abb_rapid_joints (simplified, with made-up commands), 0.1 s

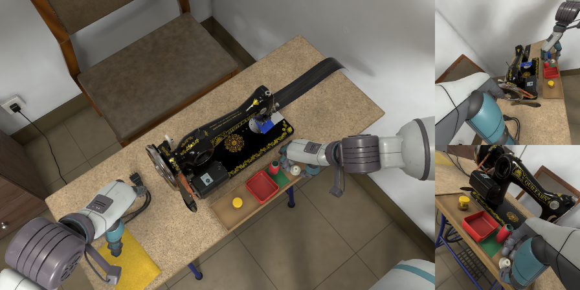R joints 74 91 -61 141 48 -47 46, 507 -316 792, 0 0 -100, 95 33 0, 26, tips 21 34 153, 34 80 154, 9 82 154. L joints 115 60 -63 128 90 -72 13, 593 133 1027, -1 0 -100, -58 81 1, 83, tips 22 14 152, 22 -126 154, 8 -54 93. Torso joints 329. Base. Camera 324 61 1800, 35 -21 -91, -59 -81 -3
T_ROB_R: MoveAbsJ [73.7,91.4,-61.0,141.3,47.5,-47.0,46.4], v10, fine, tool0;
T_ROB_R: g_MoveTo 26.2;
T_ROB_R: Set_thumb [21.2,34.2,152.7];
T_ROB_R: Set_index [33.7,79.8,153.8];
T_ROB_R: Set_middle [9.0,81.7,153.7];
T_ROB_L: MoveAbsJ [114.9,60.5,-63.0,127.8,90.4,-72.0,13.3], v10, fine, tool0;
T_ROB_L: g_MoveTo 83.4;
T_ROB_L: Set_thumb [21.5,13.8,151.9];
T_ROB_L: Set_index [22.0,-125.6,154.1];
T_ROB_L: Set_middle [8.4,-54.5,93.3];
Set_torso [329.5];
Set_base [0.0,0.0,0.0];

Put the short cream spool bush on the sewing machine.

T_ROB_R: MoveAbsJ [73.6,91.4,-61.1,141.2,47.3,-46.8,46.5], v10, fine, tool0;
T_ROB_R: g_MoveTo 24.4;
T_ROB_R: Set_thumb [21.7,36.6,152.7];
T_ROB_R: Set_index [33.7,78.5,154.6];
T_ROB_R: Set_middle [8.9,79.4,154.4];
T_ROB_L: g_MoveTo 83.5;
T_ROB_L: Set_thumb [21.5,13.5,151.9];
T_ROB_L: Set_index [21.8,-129.6,152.5];
T_ROB_L: Set_middle [8.2,-54.3,93.6];
Set_base [0.1,0.1,0.0];
